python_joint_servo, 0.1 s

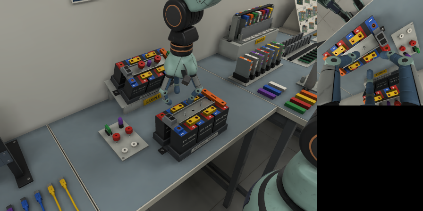R joints -3 6 122 -1 45 -19, 368 21 173, 0 0 -100, 92 39 0, 56, tips 0 -36 147, 30 18 146, -32 18 146. Torso joints 289. Base. Camera -11 444 584, 59 -52 -62, -67 -74 -1
arm.servo_j([-0.059, 0.098, 2.137, -0.016, 0.782, -0.325])
arm.gripper.move(0.056)
arm.move_thumb(0.000, -0.036, 0.147)
arm.move_index(0.030, 0.018, 0.146)
arm.move_middle(-0.032, 0.018, 0.146)
torso.move(0.289)
base.move(0.000, 0.000, 0.000)

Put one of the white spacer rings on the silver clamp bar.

arm.servo_j([-0.059, 0.099, 2.139, -0.018, 0.779, -0.325])
arm.move_thumb(0.000, -0.037, 0.147)
arm.move_index(0.031, 0.019, 0.147)
